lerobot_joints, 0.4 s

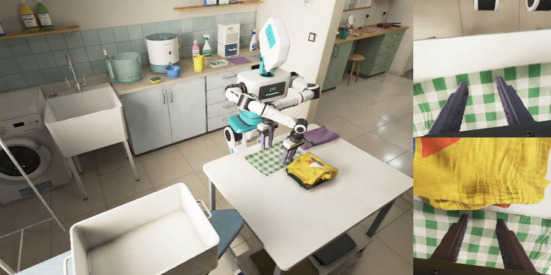R joints 107 18 -120 71 -60 81 36, 518 -131 34, -16 -2 -99, 14 -99 0, 49. L joints 99 -16 -98 82 -85 83 105, 355 -155 34, 10 2 -99, -15 99 0, 49. Torso joints 264. Base. Camera 1318 -961 952, -76 31 -57, 40 92 -3
{"right_j1.pos": 106.9, "right_j2.pos": 17.7, "right_j3.pos": -119.6, "right_j4.pos": 70.7, "right_j5.pos": -60.4, "right_j6.pos": 81.0, "right_j7.pos": 35.8, "right_grip.pos": 38, "left_j1.pos": 99.1, "left_j2.pos": -15.7, "left_j3.pos": -97.7, "left_j4.pos": 81.6, "left_j5.pos": -85.4, "left_j6.pos": 82.9, "left_j7.pos": 105.2, "left_grip.pos": 38, "t1.pos": 264.3, "forward.pos": 0.0, "left.pos": 0.0, "turn_left.pos": 0.0}

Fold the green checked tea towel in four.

{"right_j1.pos": 105.2, "right_j2.pos": 17.6, "right_j3.pos": -120.1, "right_j4.pos": 70.8, "right_j5.pos": -61.4, "right_j6.pos": 79.2, "right_j7.pos": 35.9, "right_grip.pos": 38, "left_j1.pos": 96.3, "left_j2.pos": -15.6, "left_j3.pos": -98.3, "left_j4.pos": 81.7, "left_j5.pos": -88.2, "left_j6.pos": 82.6, "left_j7.pos": 105.6, "left_grip.pos": 38, "t1.pos": 264.1, "forward.pos": 0.1, "left.pos": 0.0, "turn_left.pos": 0.0}
